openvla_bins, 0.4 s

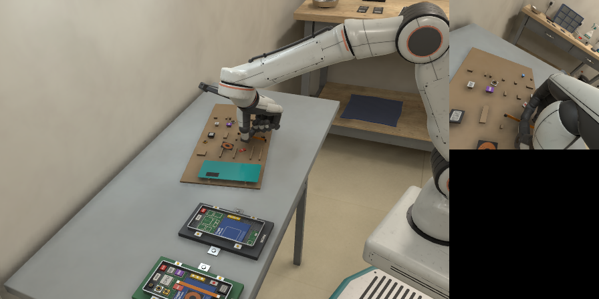R 83 -35 1258, -2 79 62, 56 -51 66, 0, tips 25 57 154, 26 76 156, 9 62 104, -14 57 92, -30 56 83. Base. Camera 706, -5 -82 -57

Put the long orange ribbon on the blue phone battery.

122 130 92 128 127 127 0 128 128 128 128 128 128 128 128 126 127 129 126 128 128 126 128 128 128
